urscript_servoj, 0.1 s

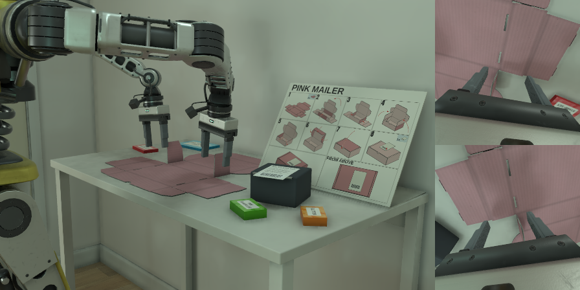R joints 85 27 -107 73 -83 65 -137, 524 -129 870, 0 13 -99, -4 99 13, 80. L joints 95 27 -125 77 -71 54 -136, 513 157 867, 0 -12 -99, -4 99 -12, 80. Torso joints 452. Base. Camera -326 -1181 1172, 62 76 -19, 78 -63 0
servoj([1.4794, 0.4641, -1.8699, 1.2698, -1.4554, 1.1304, -2.3990]) # right
rq_move(70) # right
servoj([1.6598, 0.4777, -2.1894, 1.3514, -1.2391, 0.9440, -2.3708]) # left
rq_move(70) # left
set_torso([0.452])
set_base([0.000, 0.000, 0.0000])

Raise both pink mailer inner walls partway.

servoj([1.4915, 0.5957, -1.9109, 1.4099, -1.5042, 1.1127, -2.3801]) # right
servoj([1.6612, 0.6136, -2.1928, 1.4910, -1.3520, 0.9499, -2.3298]) # left
set_torso([0.450])
set_base([0.000, 0.000, -0.0001])
